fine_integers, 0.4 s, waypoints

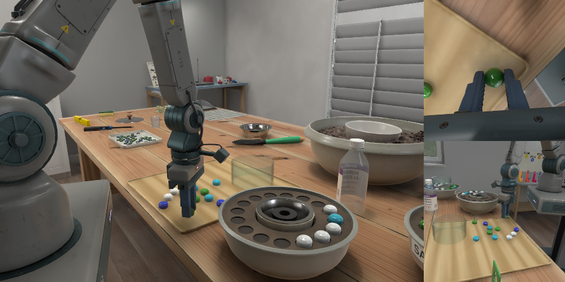R 340 228 41, 0 0 -100, -51 -86 0, 24. Camera 235 -447 398, 23 94 -27, 97 -25 -2
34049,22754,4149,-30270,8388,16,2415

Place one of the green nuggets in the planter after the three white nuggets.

36860,17103,11260,-30280,8402,33,30
